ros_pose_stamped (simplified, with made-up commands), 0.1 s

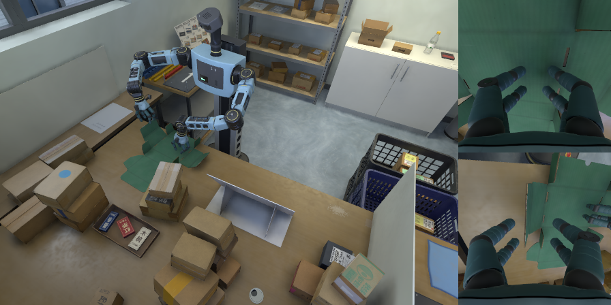R 464 -237 165, -1 18 -98, -13 98 18, 57, tips 19 -38 132, 19 36 132, -19 36 132, -19 -35 132. L 450 3 30, 6 -14 -99, -2 99 -15, 32, tips 19 27 132, 19 -21 131, -19 -21 131, -19 21 131. Base. Camera 1253 863 1186, -59 -37 -72, -55 83 3
right_pose: {position: {x: 0.4635, y: -0.2374, z: 0.1649}, orientation: {x: 0.064, y: -0.994, z: -0.090, w: 0.001}}
right_gripper: {position: 0.0569}
right_thumb: {thumb_x: 0.0188, thumb_y: -0.0375, thumb_z: 0.1318}
right_index: {index_x: 0.0186, index_y: 0.0355, index_z: 0.1320}
right_middle: {middle_x: -0.0186, middle_y: 0.0356, middle_z: 0.1319}
right_ring: {ring_x: -0.0186, ring_y: -0.0350, ring_z: 0.1321}
left_pose: {position: {x: 0.4495, y: 0.0033, z: 0.0305}, orientation: {x: -0.012, y: 0.997, z: -0.073, w: 0.029}}
left_gripper: {position: 0.0318}
left_thumb: {thumb_x: 0.0193, thumb_y: 0.0269, thumb_z: 0.1321}
left_index: {index_x: 0.0186, index_y: -0.0210, index_z: 0.1310}
left_middle: {middle_x: -0.0186, middle_y: -0.0212, middle_z: 0.1309}
left_ring: {ring_x: -0.0186, ring_y: 0.0214, ring_z: 0.1310}
base: {forward: 0.0000, left: 0.0000, turn_left: 0.000}

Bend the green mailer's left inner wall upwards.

right_pose: {position: {x: 0.4606, y: -0.2028, z: 0.1671}, orientation: {x: 0.172, y: -0.982, z: -0.076, w: -0.007}}
right_gripper: {position: 0.1117}
right_thumb: {thumb_x: 0.0188, thumb_y: -0.0652, thumb_z: 0.1308}
right_index: {index_x: 0.0186, index_y: 0.0657, index_z: 0.1310}
right_middle: {middle_x: -0.0186, middle_y: 0.0657, middle_z: 0.1309}
right_ring: {ring_x: -0.0186, ring_y: -0.0660, ring_z: 0.1308}
left_pose: {position: {x: 0.4489, y: 0.0320, z: 0.0621}, orientation: {x: -0.012, y: 0.996, z: -0.084, w: 0.022}}
left_gripper: {position: 0.0303}
left_thumb: {thumb_x: 0.0188, thumb_y: 0.0237, thumb_z: 0.1316}
left_index: {index_x: 0.0186, index_y: -0.0215, index_z: 0.1310}
left_middle: {middle_x: -0.0186, middle_y: -0.0219, middle_z: 0.1309}
left_ring: {ring_x: -0.0186, ring_y: 0.0222, ring_z: 0.1310}
base: {forward: 0.0000, left: 0.0002, turn_left: 0.000}
